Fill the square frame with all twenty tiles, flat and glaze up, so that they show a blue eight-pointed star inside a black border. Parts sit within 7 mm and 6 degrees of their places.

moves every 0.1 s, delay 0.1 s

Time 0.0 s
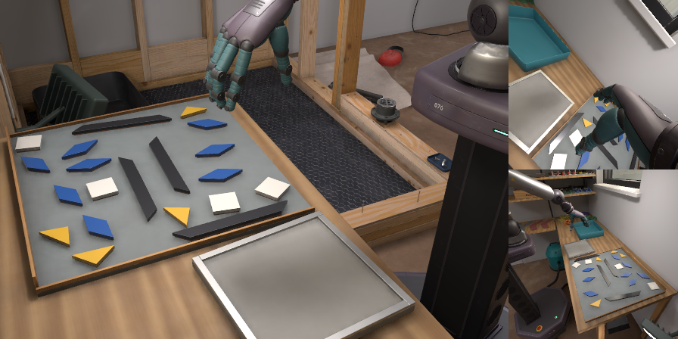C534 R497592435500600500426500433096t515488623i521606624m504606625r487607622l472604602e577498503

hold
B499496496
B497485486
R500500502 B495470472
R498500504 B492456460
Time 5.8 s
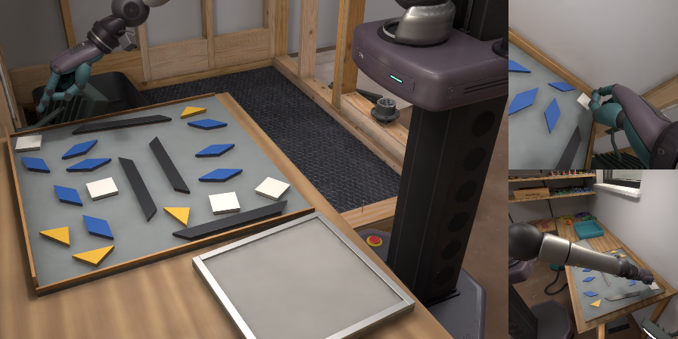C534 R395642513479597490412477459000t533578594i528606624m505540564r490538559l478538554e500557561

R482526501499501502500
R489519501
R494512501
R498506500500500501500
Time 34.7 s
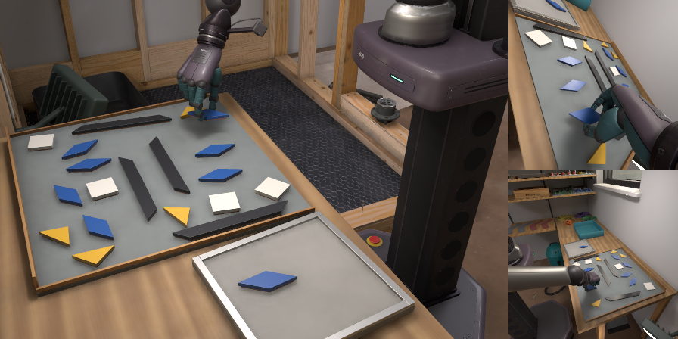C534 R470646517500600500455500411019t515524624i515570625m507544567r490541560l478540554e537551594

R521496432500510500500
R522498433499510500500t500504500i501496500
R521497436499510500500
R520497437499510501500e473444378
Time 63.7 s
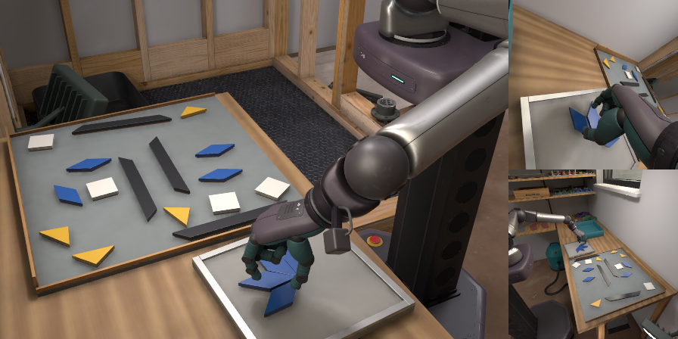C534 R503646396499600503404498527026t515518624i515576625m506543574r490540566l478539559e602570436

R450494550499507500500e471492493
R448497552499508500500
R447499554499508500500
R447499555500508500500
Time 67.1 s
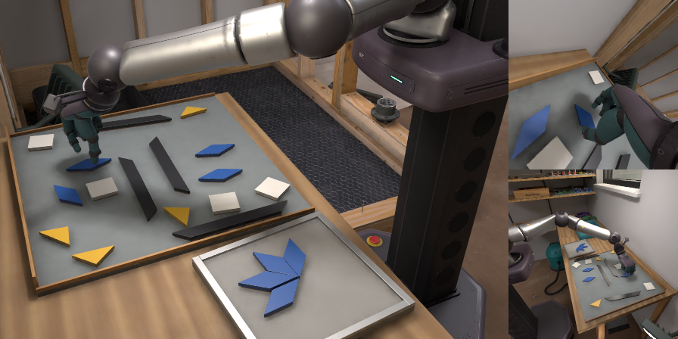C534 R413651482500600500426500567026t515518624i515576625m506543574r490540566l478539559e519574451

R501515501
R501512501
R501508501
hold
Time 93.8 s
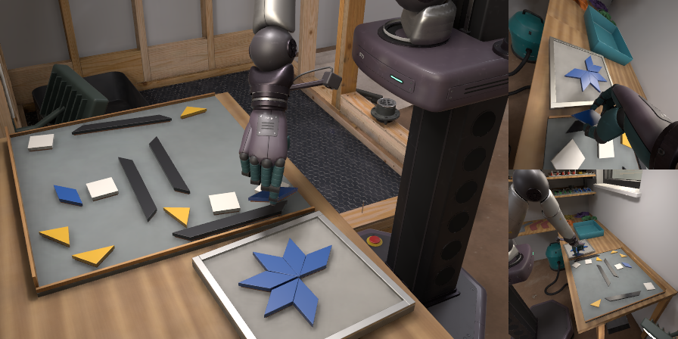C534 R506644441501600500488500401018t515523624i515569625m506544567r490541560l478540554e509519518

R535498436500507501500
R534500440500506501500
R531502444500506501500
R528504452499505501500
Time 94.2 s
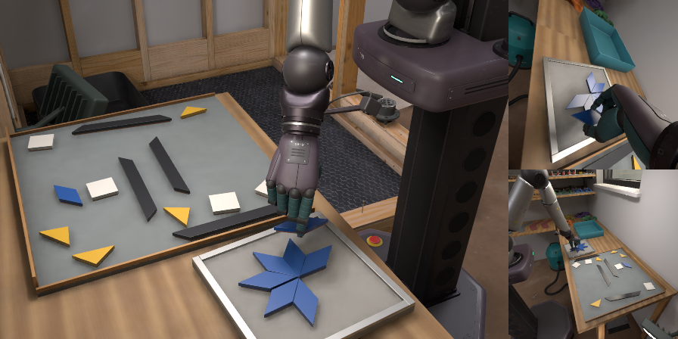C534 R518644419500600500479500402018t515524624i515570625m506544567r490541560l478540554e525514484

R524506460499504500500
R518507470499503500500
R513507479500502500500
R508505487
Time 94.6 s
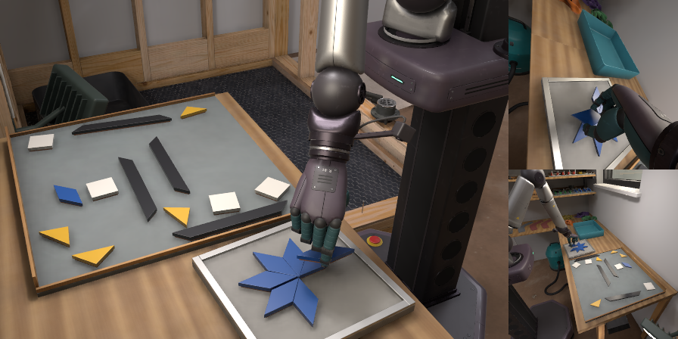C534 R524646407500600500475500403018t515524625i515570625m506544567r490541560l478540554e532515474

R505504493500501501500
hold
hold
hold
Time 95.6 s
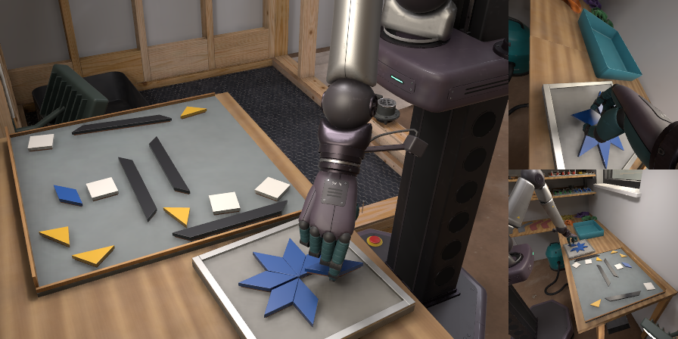C534 R526648403500600500474500403018t515524625i515570625m506544567r490541560l478540554e536517468

R500509500
R500509501
R500508502
R499506502
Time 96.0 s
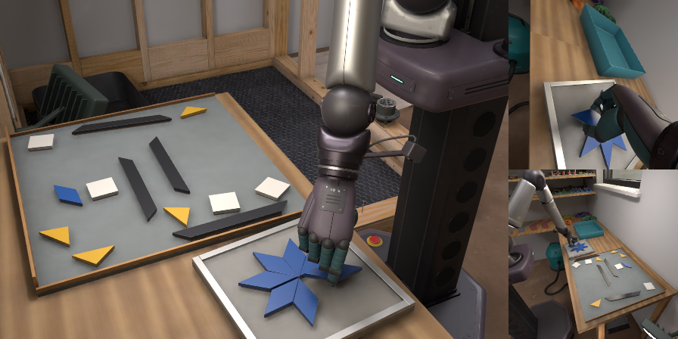C534 R526651403500600503474503404018t515524625i515570625m506544567r490541560l478540554e536518467

R498504501
R498502501
R498500501
hold
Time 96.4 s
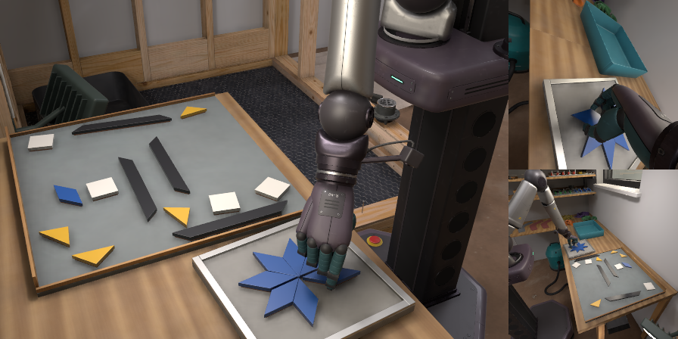C534 R526653404501600503474503404018t515524625i515570625m506544567r490541560l478540554e535520466

hold
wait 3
R500499502
R499499503
hold
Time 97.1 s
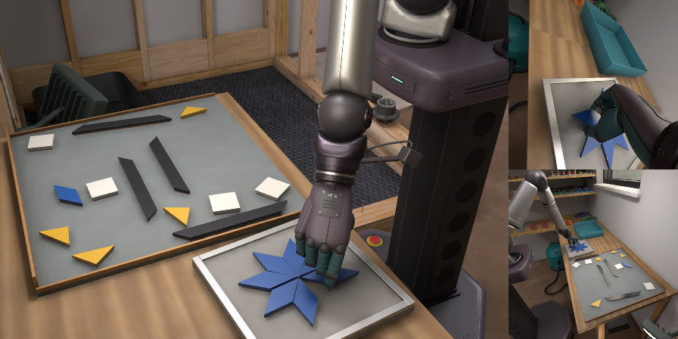C534 R525653404500600503474503404018t515524625i515570625m506544567r490541560l478540554e534520466

hold
hold
hold
Rt501503500i500498500
Rt499500500i500499500
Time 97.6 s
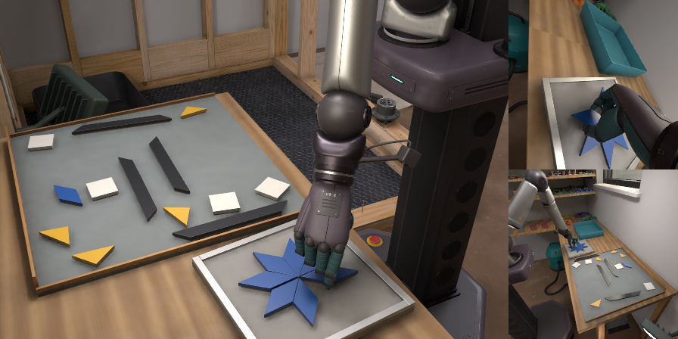C534 R525653404500600503474503403018t515524625i515570625m506544567r490541560l478540554e534520466

Rt500498500i500502500
Rt500496500i500504500
Rt500495500i500505500
Rm500500502r500500502l500500501
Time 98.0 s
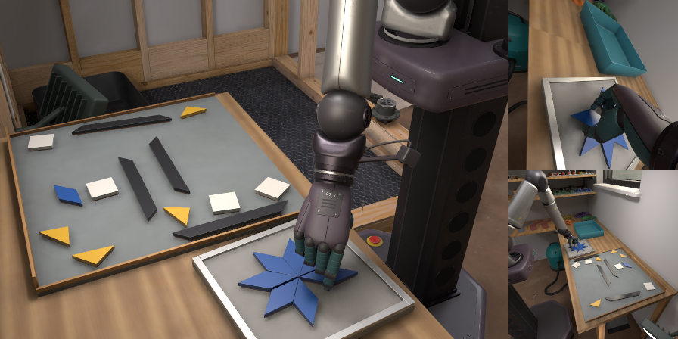C534 R525653404500600503474503404024t515520625i515574625m506544567r490541560l478540554e534520466

Rm500499504r500499503l501499503
Rm500499505r500499505l501498503
Rm500500504r500499503l501499504
Rm500500503r500500502l500500502
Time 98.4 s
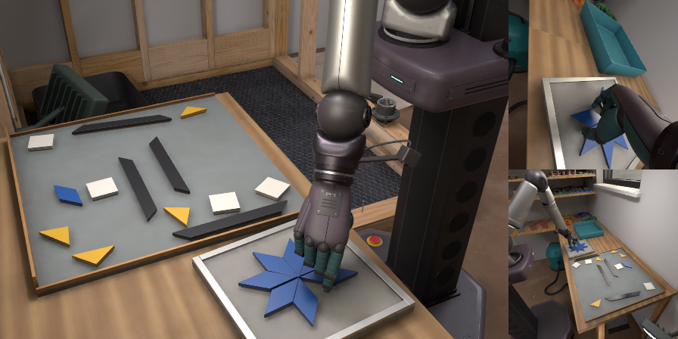C534 R525653404500600503474503404026t515518625i515575625m506543572r490540564l479539557e534520466

R501498501i500501500r500500502l500500502
R501495501
R500490502
R499485502
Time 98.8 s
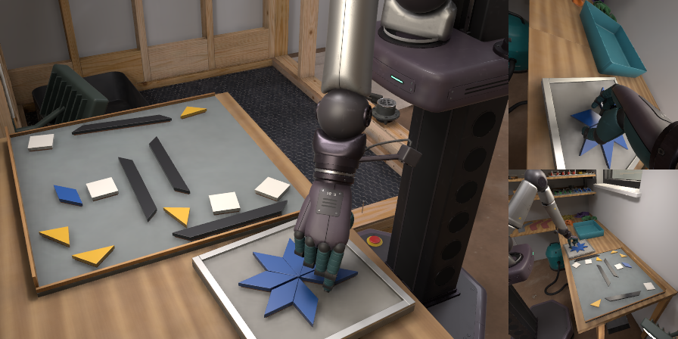C534 R525652404500600503474503404027t515518625i515576625m506543574r490540566l479539559e534520467

R492481505
R483479509
R470481516
R457485522
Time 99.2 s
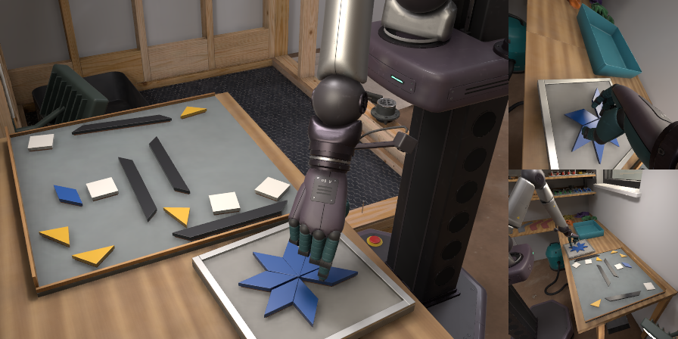C534 R521646406500600503474503403027t515518625i515576625m506543574r490540566l479539559e532516473

R446490527
R439494531
R435497532499501500500
R434499533
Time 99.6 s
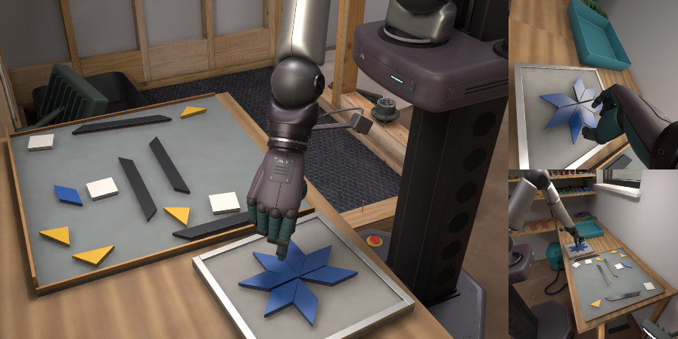C534 R503644414501600503474503404027t515518625i515576625m506543574r490540566l479539559e518518488

R433499533
R433499534
R433499534
R433499534499501501500
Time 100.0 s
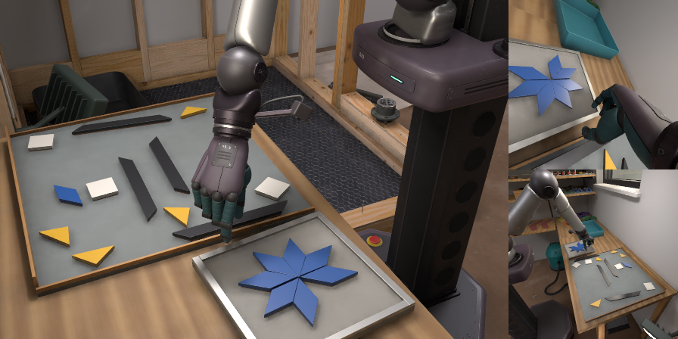C534 R485644423501600503473503404027t515518625i515576625m506543574r490540566l479539559e508523501

R433499533
R434499533
R434499533
R434499533499501500500
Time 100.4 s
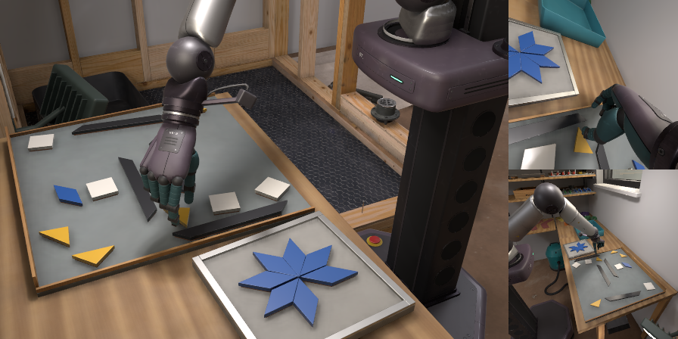C534 R461644433500600502473502404027t515518625i515576625m506543574r490540566l479539559e498535520

R434499533
R434499533
R434500533
R435500533
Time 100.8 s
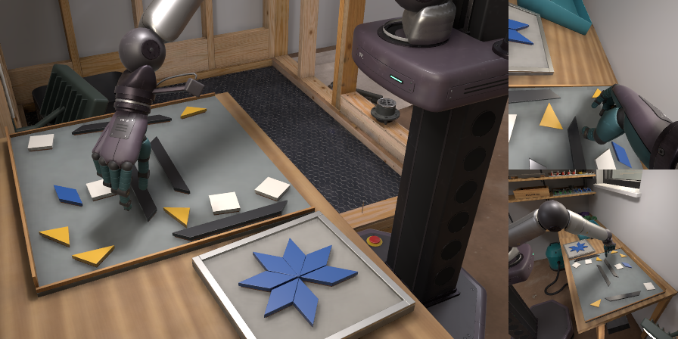C534 R443643442500600501472501404027t515518625i515576625m506543574r490540566l479539559e494544528

R438501532499501500500
R442503529
R449505525
R457506521
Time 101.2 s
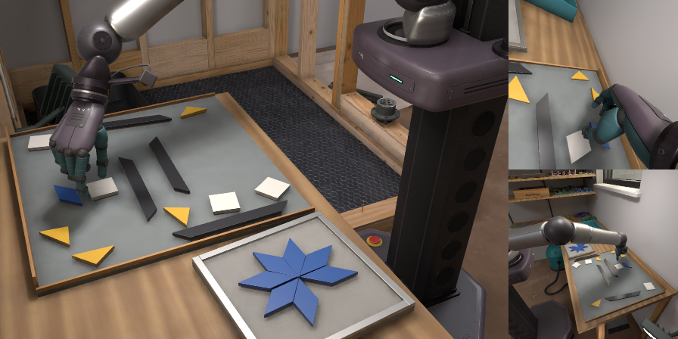C534 R423644451501600500471500404027t515518625i515576625m506543574r490540566l479539559e490556531

R466507517
R475507514
R483507510
R490506506
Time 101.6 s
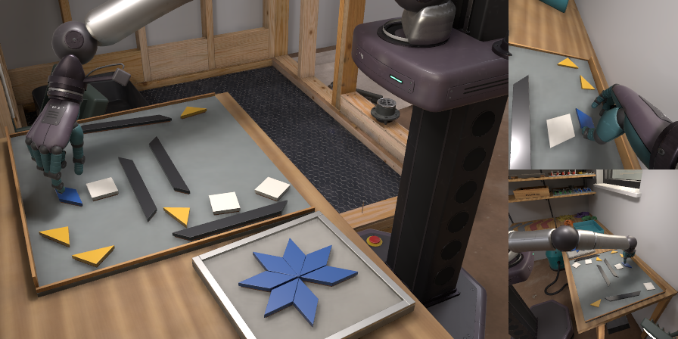C534 R411647457501600500471500404027t515518625i515576625m506543574r490540566l479539559e488567527

hold
hold
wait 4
R501499500
R501499499
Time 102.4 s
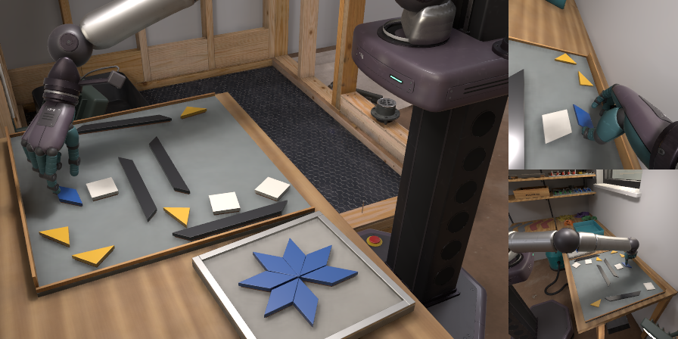C534 R410648457500600500471500404027t515518625i515576625m506543574r490540566l479539559e487568526

hold
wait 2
R502502500
R502506500
R502511501
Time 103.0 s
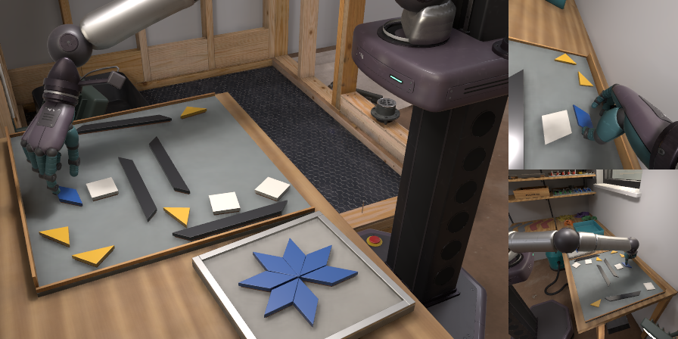C534 R410648457500600500471500404027t515518625i515576625m506543574r490540566l479539559e487568526

R501514501
R501515501
R501514500
R501511500
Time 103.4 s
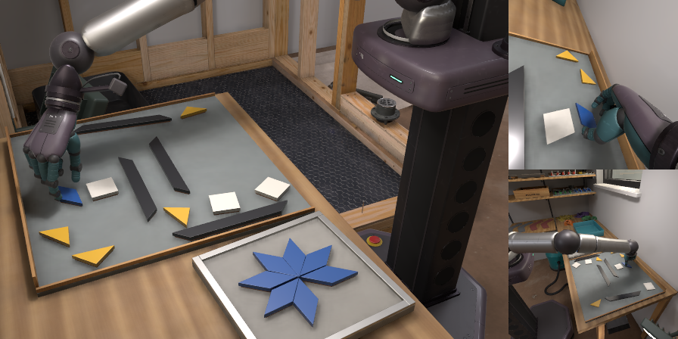C534 R410652457500600500471500404027t515518625i515576625m506543574r490540566l479539559e487571526

R501508500
hold
R501502500
hold
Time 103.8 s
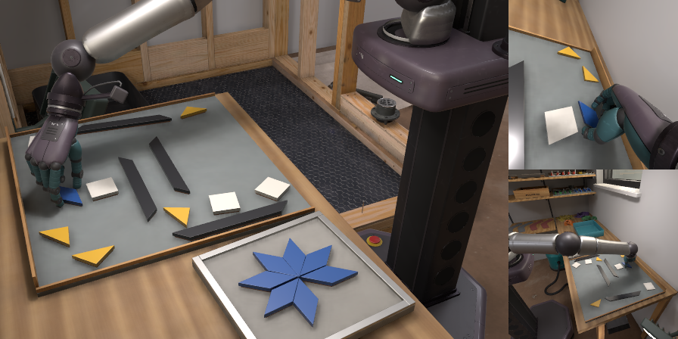C534 R410655457500600500471500404027t515518625i515576625m506543574r490540566l479539559e487573525

hold
Rt500506500i500489500
hold
Ri500495500
Rt500506500i500496500
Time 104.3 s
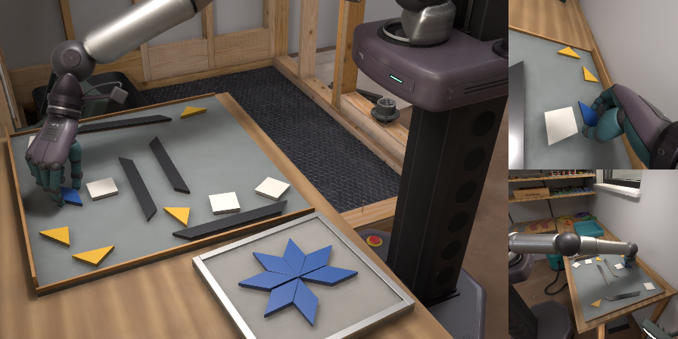C534 R410655457500600500471500404019t515522625i515570626m506543574r490540566l479539559e487573525

Rt500505499i500495499r500500499
Rt500505499i500493499m500500497r500500497l500501498
R501498501t500506498i501491498l501500497
R501494501m500500497r500500497
R502488500m500500497r500500497l501500498
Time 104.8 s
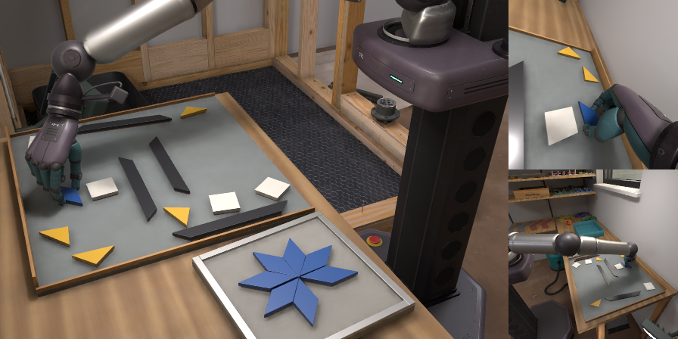C534 R410655457500600500471500404018t515523624i515568626m507543571r490540563l479539557e487573525

R503480499
R509475496
R517472491t501507499m500501498r500501499l500501499
R530475483501500500500
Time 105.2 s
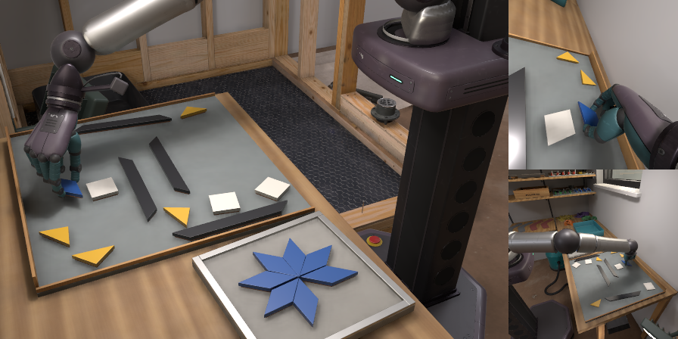C534 R411650457500600500471500404018t515522624i515568626m507543569r490540561l479539556e487569526

R544481476
R555487469502500499500
R562493466502499499500e509462497
R565496464502499499500
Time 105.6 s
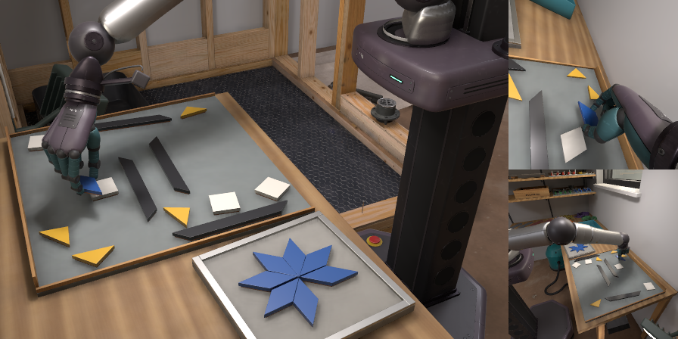C534 R424644449500600502471502404019t515523624i515568626m507544567r490541561l479540555e490557528

R567499464503499499500
R567499463r500501499l500500499
R567499463502500499500
R567499463502499499500
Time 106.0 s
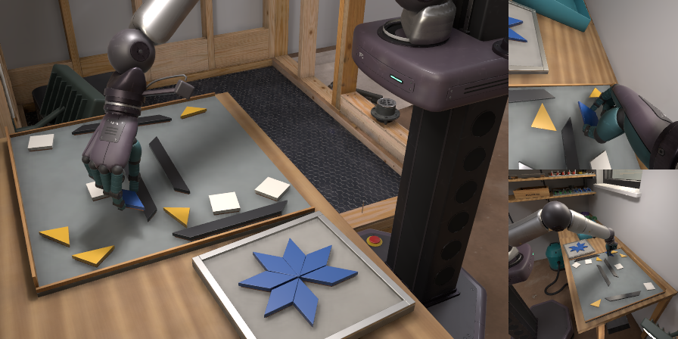C534 R445644438501600504472504404018t515523624i515568626m507544567r490541560l479540554e493545524

R567499463502499499500
R567499464503499499500
R567499464
R566499464503500499500
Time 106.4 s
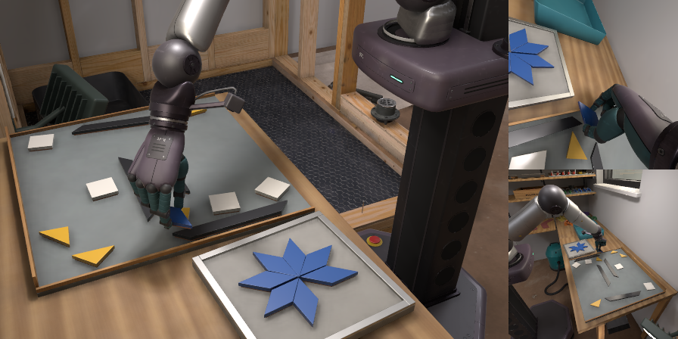C534 R465644426502600507473507404018t515523624i515568626m507544567r490541560l479540554e498534512

R566499463
R566499463502500499500
R567499463502499500500
R566499464502499500500
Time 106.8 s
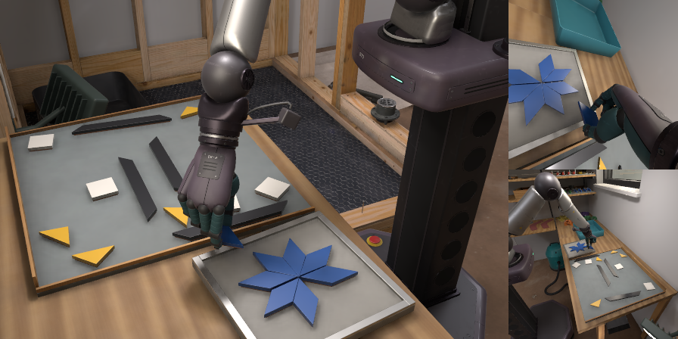C534 R489644413503599510473510404018t515523624i515568626m507544567r490541560l479540554e511523491

R566499465502499500500
R562499466502500499500
R559500468502500499500
R552502472502500499500
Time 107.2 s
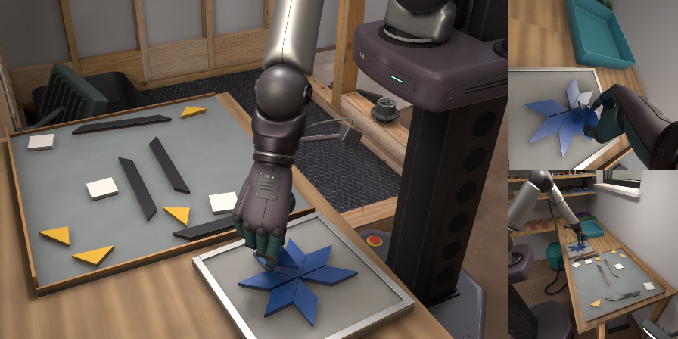C534 R508644402504599512474513404018t515523624i515568626m507544567r490541560l479540554e525519475

R545504476
R535505481501499500500
R527505486
R518504491
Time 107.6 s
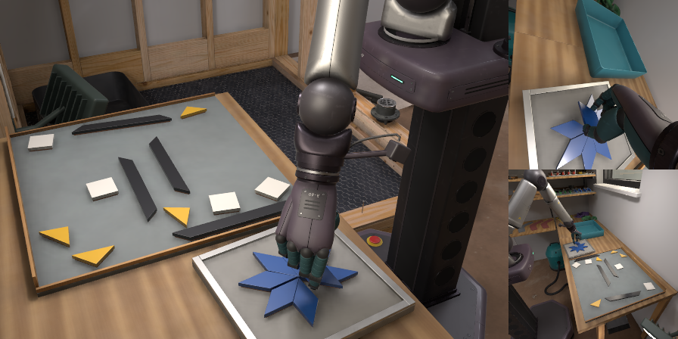C534 R521646396504599514474514404018t515523624i515568626m507544567r490541560l479540554e535519466

R511503495
R506502498
R503501500500500500500
hold
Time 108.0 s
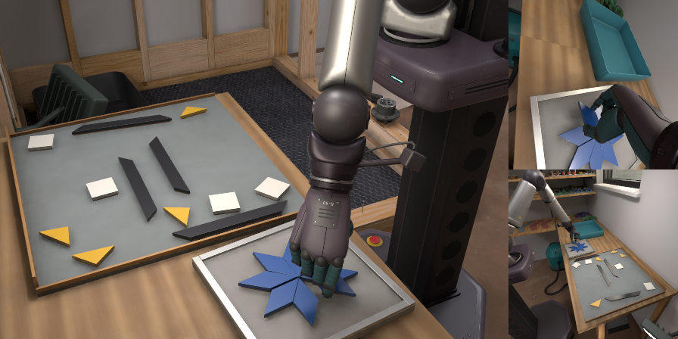C534 R523647394504599514474515404018t515523624i515568626m507544567r490541560l479540554e538519464

R501499501
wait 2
R501503500503501502500
R502506499505502503500
R502509498505502503500
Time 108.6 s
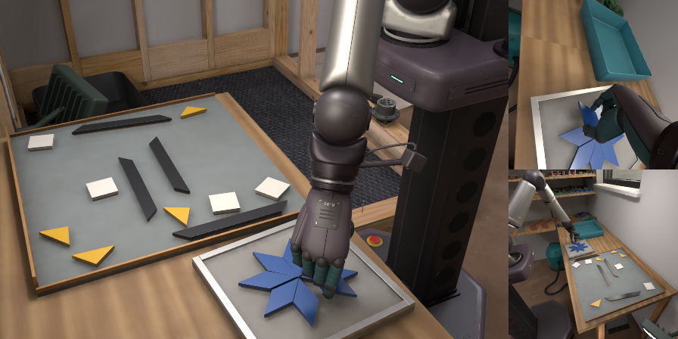C534 R524647394504599515474515405018t515523624i515568626m507544567r490541560l479540554e538520463

R501510499
R500509501
R499508502
R499505502
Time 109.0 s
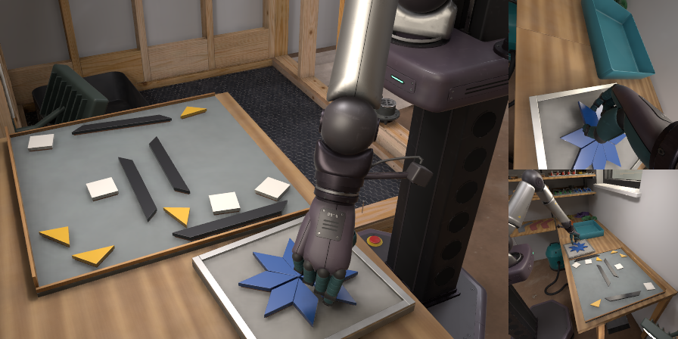C534 R524651394502598519472519406018t515523624i515568626m507544567r490541560l479540554e543522459

R499503502
R499501503
R499500503
hold
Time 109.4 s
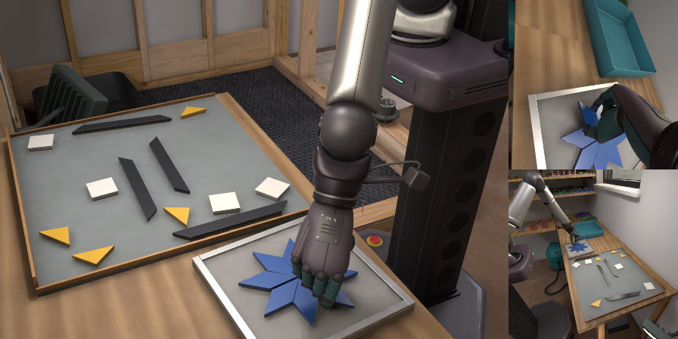C534 R523652394501598519472519406018t515523624i515568626m507544567r490541560l479540554e542522458

hold
R500499501
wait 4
R500499502
hold
hold
Rt500503500i500496500
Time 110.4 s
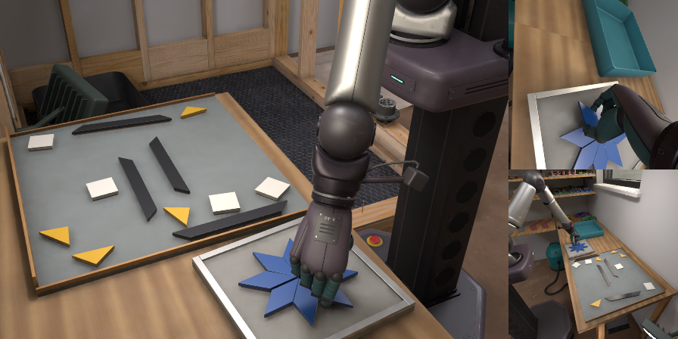C534 R523652394501598519472519406018t515523624i515568626m507544567r490541560l479540554e542522459

Rt500501500i500499500
Rt500498500i500502500
Rt500496500i500504500
Rt500490500i500512500m500500502r500500502l500500501
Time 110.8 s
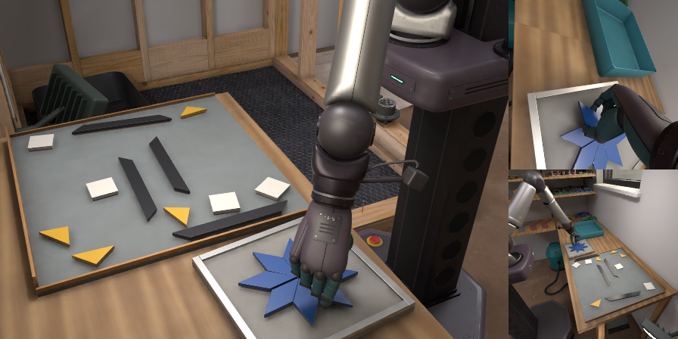C534 R523652394501598519472519406021t515521625i515570626m507544567r490541560l479540554e542522459

Rt500488500i500514500m500499503l500500502
Rt500492500m500499505
Ri500506499m500499505r500500502l500500502
Ri500504500
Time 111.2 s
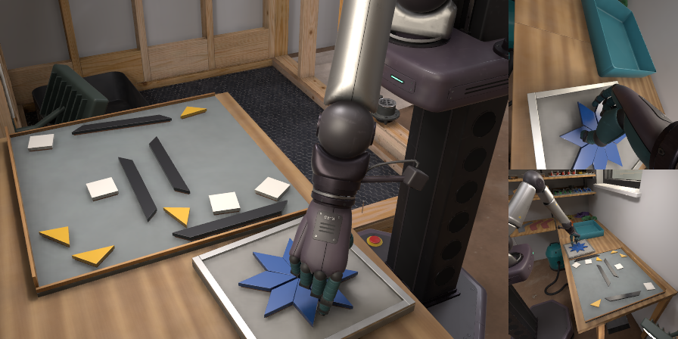C534 R523652394501598519472519406037t515510625i515582626m507543571r490541562l478540556e542522459

Ri500503500r499500502l500500502
R500498501i500503500r499500502
R500496501
R500491502l500500501
R500486503i500499500r500499501
R498482510499501500500i500498500
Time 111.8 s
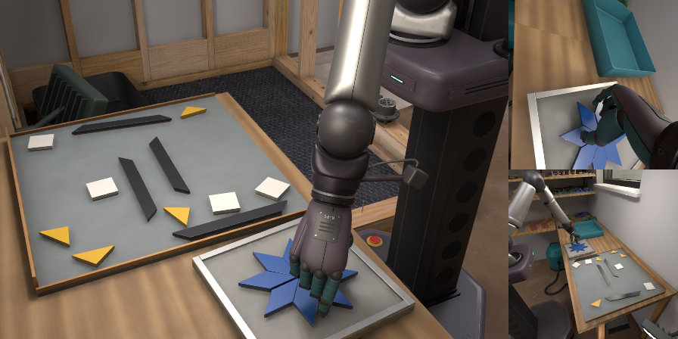C534 R523651394501598519472519406039t515510625i515586625m507543574r490541564l478540558e542522459

R496481520498502500500l501499501
R492483535497504500500r500500501
R488486550496505501500
R484491562496507501500
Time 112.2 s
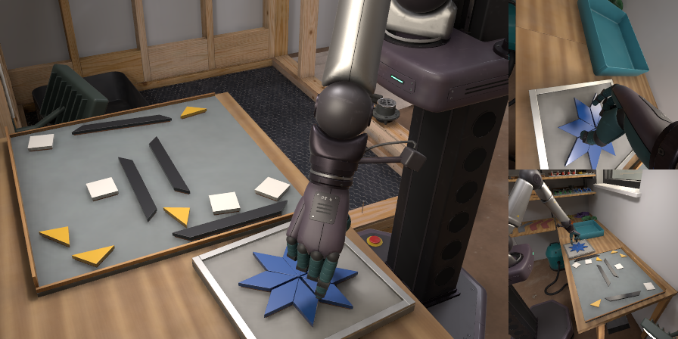C534 R522646399502598517470517406038t515510625i515584625m507543574r490540566l478539559e542517464

R483495570495507501500
R482497573495508501500
R482499575494508501500
R482499575494508501500
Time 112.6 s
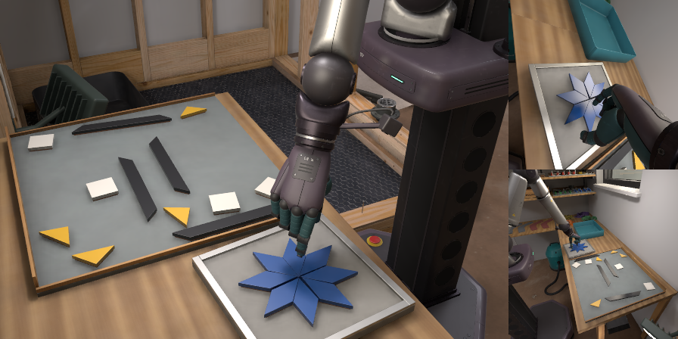C534 R515644421502599511462511408038t515510625i515584625m507543574r490541566l479539560e537509478

R482500574494508501500
R483501571495508501500e480494539
R484503567495507501500e481497535
R487505560496506501500e482500530
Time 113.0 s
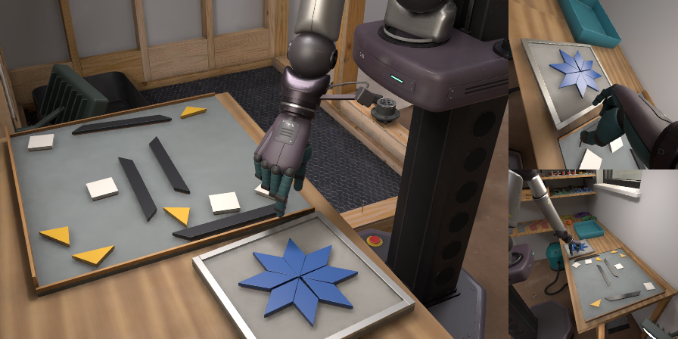C534 R509644444501600505454505411038t515510625i515584625m507543574r490541566l479539560e531507490

R489506551496505501500
R491507541497504501500
R493508531498503500500
R496507521499502500500
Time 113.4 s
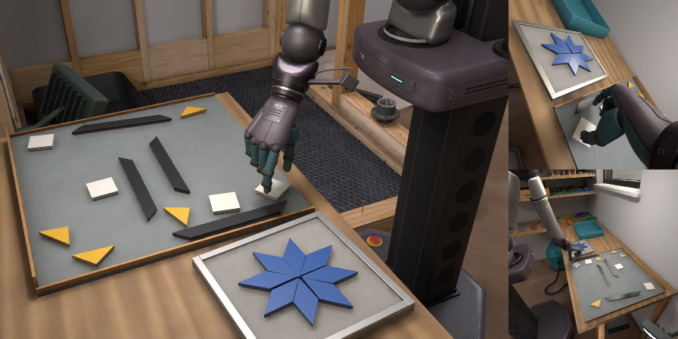C534 R506645458500600501450501414038t515510625i515584625m507543574r490541566l479539560e526507496

R498505513
R499503507
R500502504500501500500
R500501502
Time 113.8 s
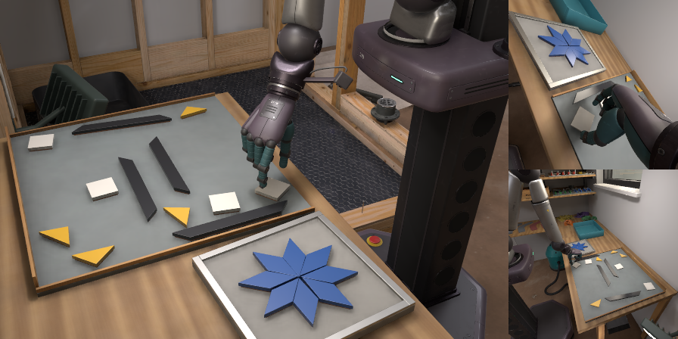C534 R504648463500600500448500414038t515510625i515584625m507543574r490541566l479539560e523509499

hold
hold
R500502501
R500506501
R500511501
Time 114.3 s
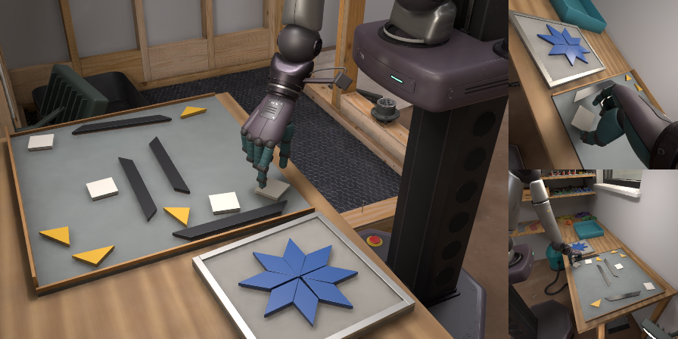C534 R504648463500600500448500415038t515510625i515584625m507543574r490541566l479539560e522510498

R500514501
R501515501
R501515501
R501512500
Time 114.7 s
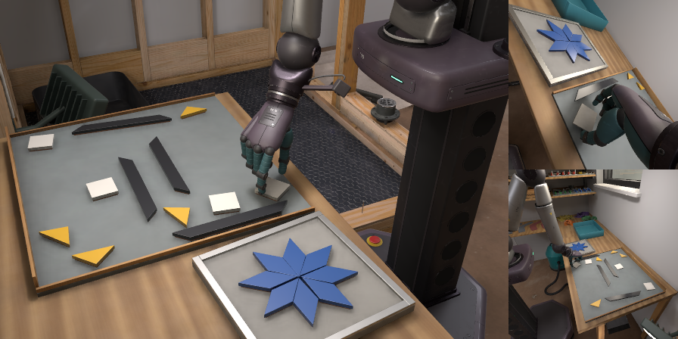C534 R504652463500600500448500415038t515510625i515584625m507543574r490541566l479539560e519513496

R501508500
hold
hold
hold
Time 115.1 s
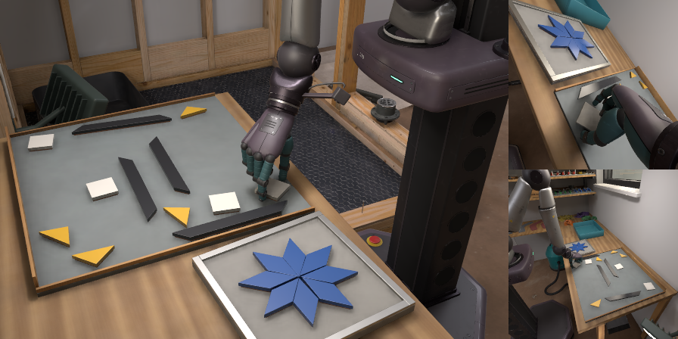C534 R504655463500600500448500415038t515510625i515584625m507543574r490541566l479539560e517516494

R500500501
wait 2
Rt500511500i500489500
Rt500502500i500496500r500500499
Rt500504500i500495500m500500498r500500497l500500498
Rt500499500i500498500m500500501r501500500l501500500
